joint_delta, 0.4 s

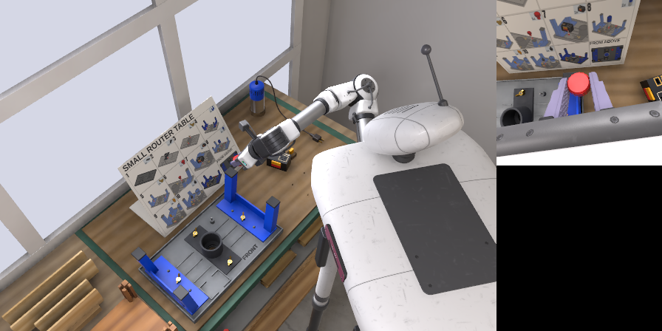R joints 16 109 -66 135 -98 84 78, 498 353 226, 44 44 -78, 72 -70 1, 30. Torso joints 618. Base. Camera -457 456 1392, 62 -9 -78, -19 -98 -4

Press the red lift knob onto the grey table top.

R290514407478390583697470 T501 B500500500
